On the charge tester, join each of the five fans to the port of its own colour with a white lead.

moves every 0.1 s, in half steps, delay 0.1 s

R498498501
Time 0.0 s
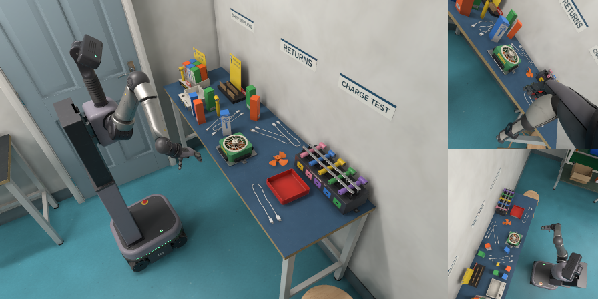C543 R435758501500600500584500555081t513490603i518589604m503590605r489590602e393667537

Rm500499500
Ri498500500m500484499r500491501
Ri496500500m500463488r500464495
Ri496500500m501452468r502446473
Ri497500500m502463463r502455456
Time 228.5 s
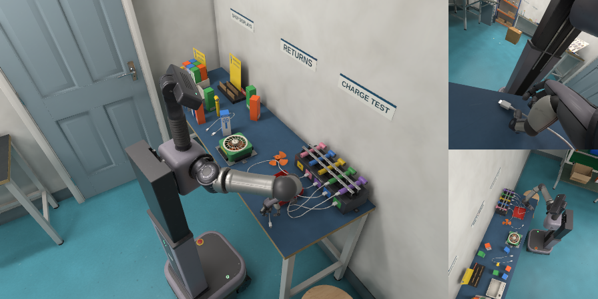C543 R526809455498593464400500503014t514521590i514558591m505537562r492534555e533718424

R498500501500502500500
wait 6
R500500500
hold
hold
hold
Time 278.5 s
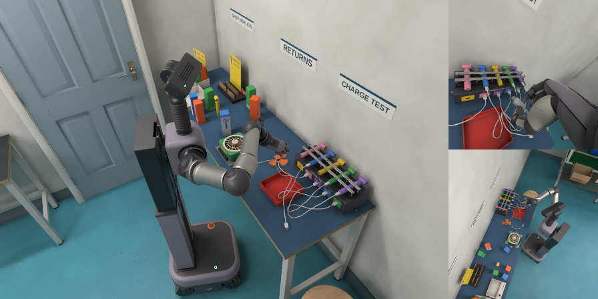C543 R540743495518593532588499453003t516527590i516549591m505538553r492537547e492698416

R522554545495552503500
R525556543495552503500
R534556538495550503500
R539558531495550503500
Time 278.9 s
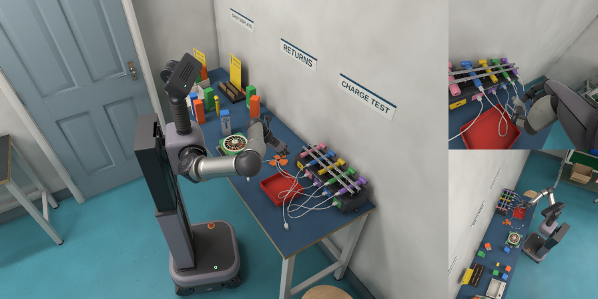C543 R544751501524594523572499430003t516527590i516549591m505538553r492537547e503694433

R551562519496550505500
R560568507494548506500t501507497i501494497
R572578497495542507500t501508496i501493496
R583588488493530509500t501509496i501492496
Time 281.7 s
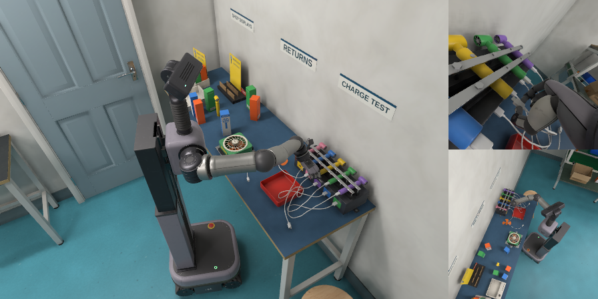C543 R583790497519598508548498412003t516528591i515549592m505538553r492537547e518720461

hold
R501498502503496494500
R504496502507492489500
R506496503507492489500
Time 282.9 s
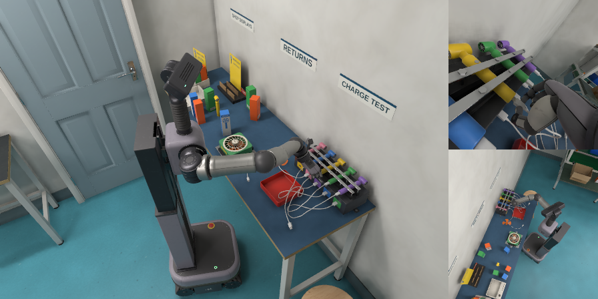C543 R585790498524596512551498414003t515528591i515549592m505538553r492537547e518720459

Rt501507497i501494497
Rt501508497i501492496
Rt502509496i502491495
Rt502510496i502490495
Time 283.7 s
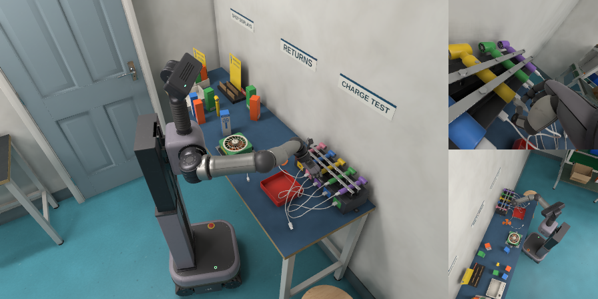C543 R585790498524596512551498414003t515528591i515548592m505538553r492537547e518720459

hold
hold
hold
hold
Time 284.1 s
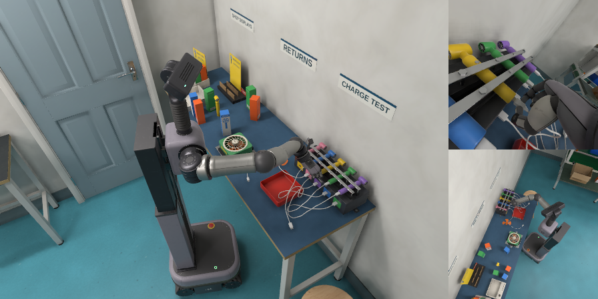C543 R586790498524596512551498414003t515528591i515548592m505538553r492537547e518720459

hold
hold
hold
R499500503t502515492i503486491
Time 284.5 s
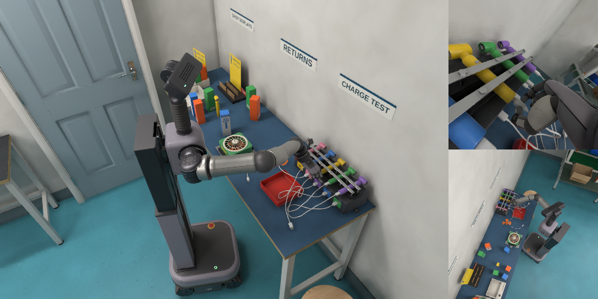C543 R586790498524596512551498414003t515528591i515548592m505538553r492537547e518720459

R502500503t503523485i505479484m500499501r500499501
R503500505500506500500t505528479i507476478
R506500506500510500500
R508500509499516498500t505528478i507475478r500500499
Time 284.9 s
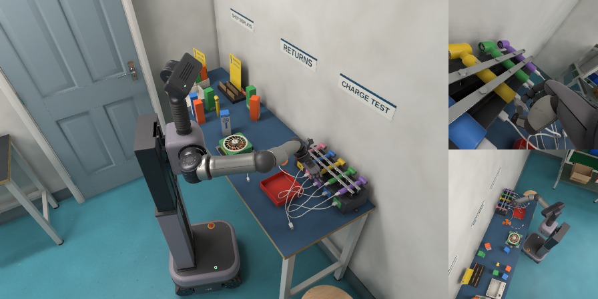C543 R586790498524596512550499413002t515528591i515548592m505537553r492536548e518720460

R511500510499518498500m500501499
R510498508500516500500
R510498506
hold
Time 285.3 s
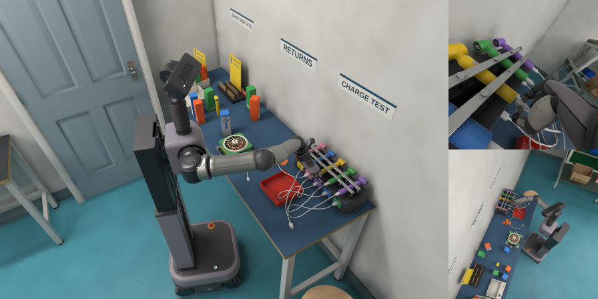C543 R586791499525596510542498409001t515530590i515549592m505538553r492536547e518722463

hold
R509496504501500497500
hold
Rt505526480i507474476
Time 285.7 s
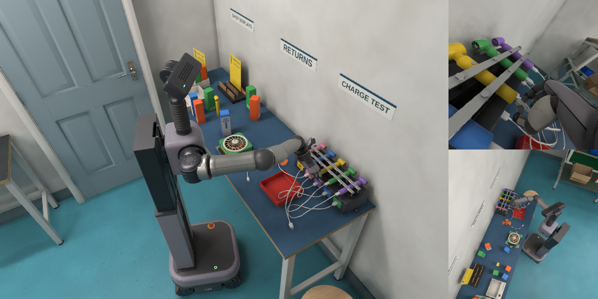C543 R586791499525596510541498409000t514530590i515549592m505538553r492536547e518722464

hold
hold
hold
hold
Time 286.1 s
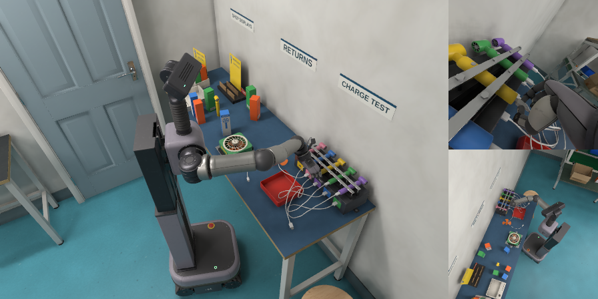C543 R586791499525596510541498409000t513531589i515549592m505538553r492536547e518722464

hold
R502494503494498497500t506522485i506476480r500501500
R499496503487498494500t505518489i505479484
R499496503487498494500t505515492i504482488
Rt504511494i503485490
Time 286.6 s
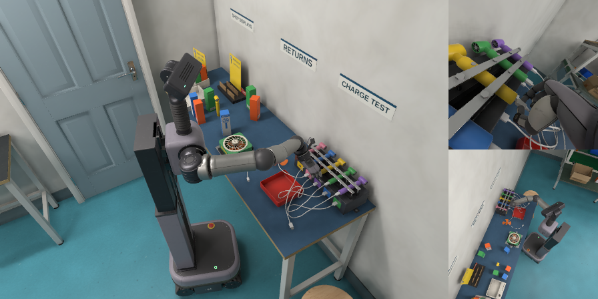C543 R586791498527596506542494409000t513530590i515549592m505538553r492537547e518722464

Rt504510496i503487492
Rt504509496i502488492
R500496504t504509496i502489493
Rt504508497
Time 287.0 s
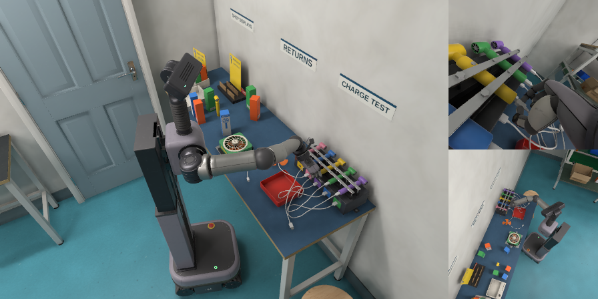C543 R586791498528596504542492410002t514529590i517548592m505538553r492537547e518722465

Rt503508497
hold
Rt503508497
Rt504507497
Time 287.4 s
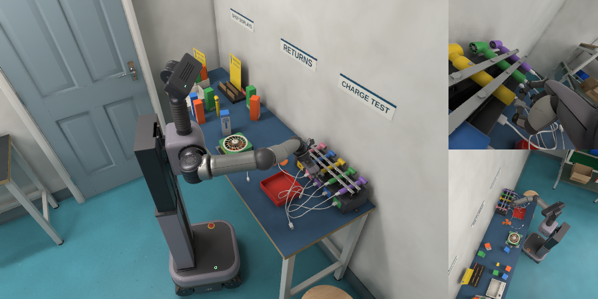C543 R586791497528596504541492409001t514529590i522548592m505538553r492537547e518722465

hold
Ri496490494
R498498508501504502500i496491494
R498498508505514501500i495491494
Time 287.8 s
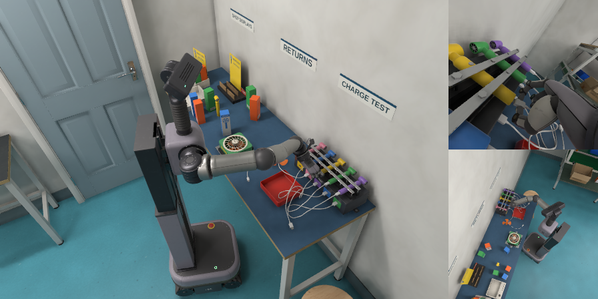C543 R586791497528596504541492409002t515529591i522548592m505538553r492537547e518722465

R497498506506518503500
R498498504505516501500i497492495
Ri501493497
hold
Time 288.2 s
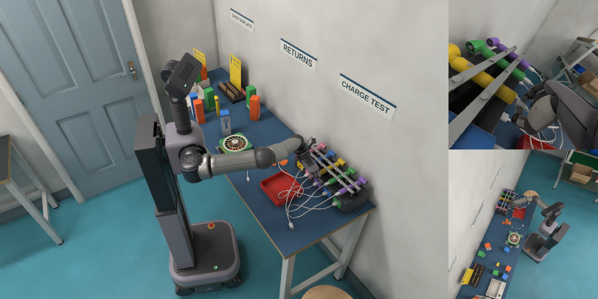C543 R586791499527596505534495406003t515528591i515548592m505538553r492537547e518722467

hold
hold
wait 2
R502498499495494499500t503512494i502490494m500500501r500499501
R502496499488490495500t504515492i503488492
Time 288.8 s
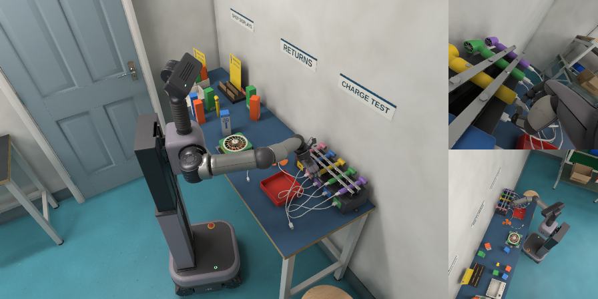C543 R586791498527596505534495406003t515528591i515548592m505538553r492537547e518723467

R503496498485490495500i503487492
R504496500487494494500
R505496501496498498500t503515493m500500499r500500499
R506496503505502501500
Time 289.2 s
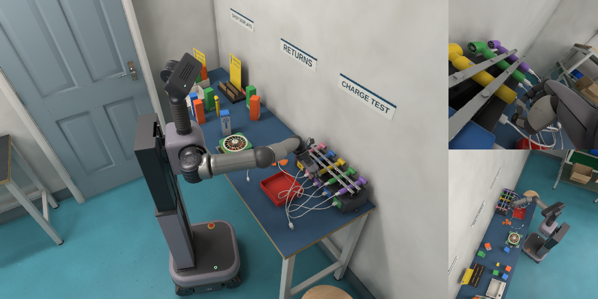C543 R586791498529596499538488408002t515528590i515547592m505538553r492536547e518722468

R506496503504504500500
R507498505499504498500
R507498505496504498500
R507498505500504500500
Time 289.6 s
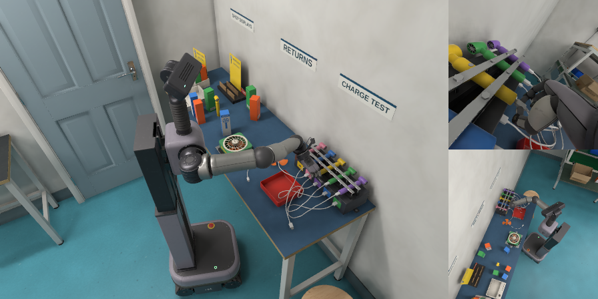C543 R586791498529596500537489408002t514528590i515548592m505538552r492536547e518723468

hold
hold
hold
R506498503
hold
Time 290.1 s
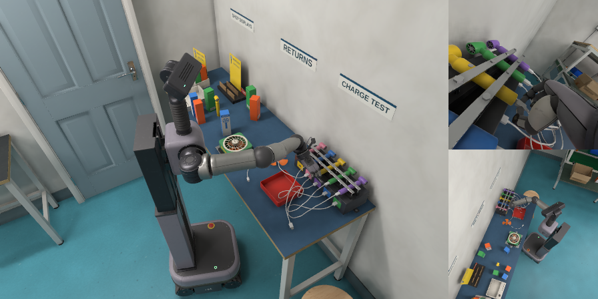C543 R586791499529596500535490407002t514529590i515548592m505538552r492536547e518723469

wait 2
R507498505503500501500t507521487i505481485m500500501r500500501
R510498506505502501500t507528479i507476477
R511498507497504499500i507475476
R512498509488504495500
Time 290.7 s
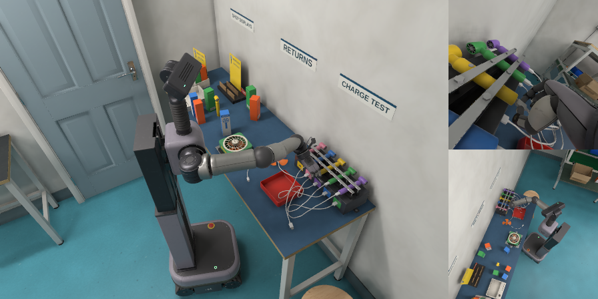C543 R586791499528596501535491407001t514530590i515548592m505538553r492536547e518723469

R513498511495502499500i507475477
R512496512508502502500t509526481m500500499
R513496511505500501500
R512498512495500499500
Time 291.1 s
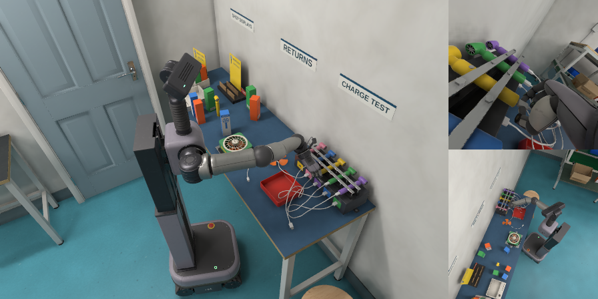C543 R587791499529596499533489406000t511531589i515548592m505538553r492536547e518725472

R513498513495500499500
R511498515503498501500
R510498513508498502500
R509498511508498502500t510524481r500501499
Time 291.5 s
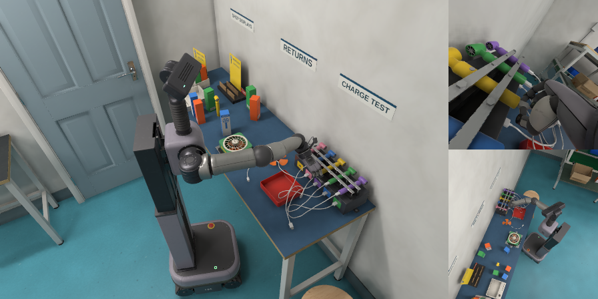C543 R588791499529596498532488406000t509532589i515548592m505538552r492536547e518725473

hold
hold
hold
R506498510
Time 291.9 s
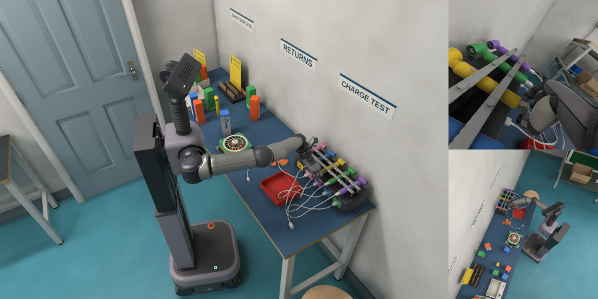C543 R588791499528596502533492406000t509533588i515549592m505538552r492537546e518725472

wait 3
R504498507497496499500t505513493i503484491
R502498503495492499500t500499500i500499500
R501498502495490499500t500499500i500501500
R498498501497490499500t501497500i500502499
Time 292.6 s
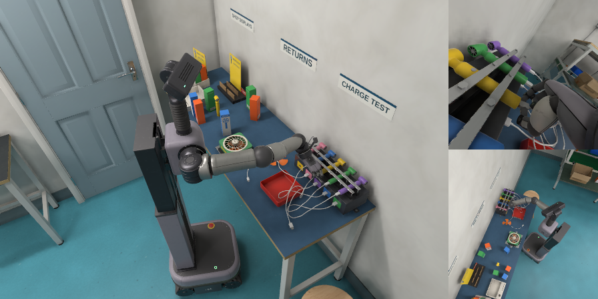C543 R588791499529596501535490407000t507531588i515550593m505538552r492537546e518725471

R497498499t501497500i500502499
R494494497500494500500t502492501i499507499m500499502r500499502
R490476494501496497500t504490502i499508499m500499505r500498505
R484458493504496495500t505493502i499506500r500498506
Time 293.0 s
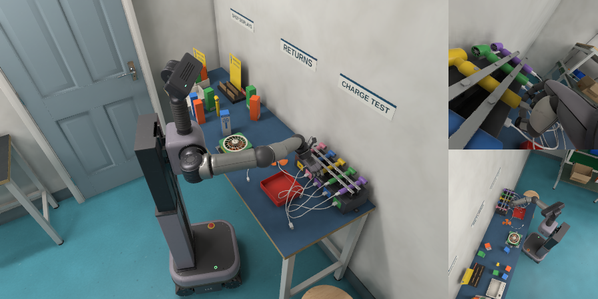C543 R588790499529596501538490408008t509526589i515555592m505537553r492536547e518723470

R472444488511496487500t504497501i500502500m500500505r500498506
R461444481519492477500m500500505r500499504
R451448476525490471500t501500500i500499500m500500505r500499503
R447454473527490468500t501500500
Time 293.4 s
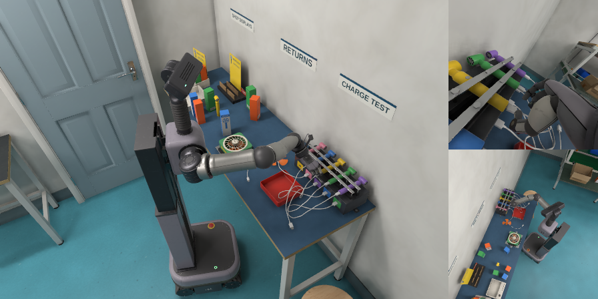C543 R585783497536593508540492409014t513521590i514559592m505537560r492534554e518716462

R448460475528490469500r500500501e476468400
R454466481525492471500
R467476487518494480500
R481486495
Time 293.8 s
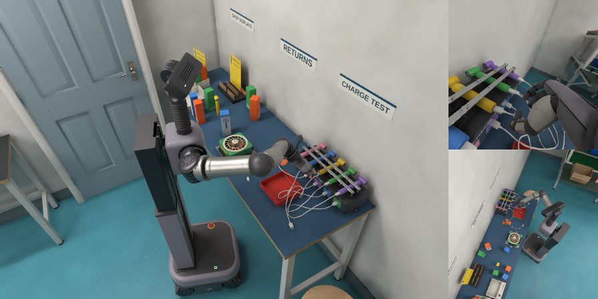C543 R578776493550583523544498410014t514521590i514558592m505537562r492534555e514710446

hold
hold
hold
hold
hold
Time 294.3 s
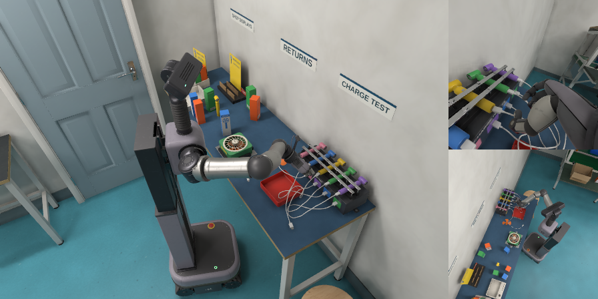C543 R576775493553581526545500411014t514521590i514558592m505537562r492534555e513709442

R509514507502500499500t500502499i500497499
R520532511502500496500t501512496i502489495m500500498r500500498
R530550515503500494500t501503499i501497499m500499500r500501500
R533558517505500493500t502512496i502489495m500500499r500500499
R530554515t500497502i499503503m500500501r500500501
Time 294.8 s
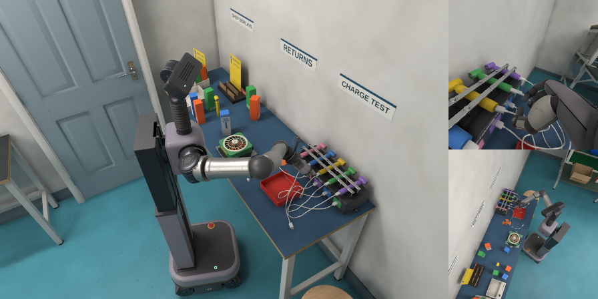C543 R579779494554580527545500411003t514528588i515551589m505537561r492534554e514712444

R523548512502500496500t500501500i500496500m500501500r500500499
R514540508t499494503i499506503m500500501r500500501
R509534507
R503522505
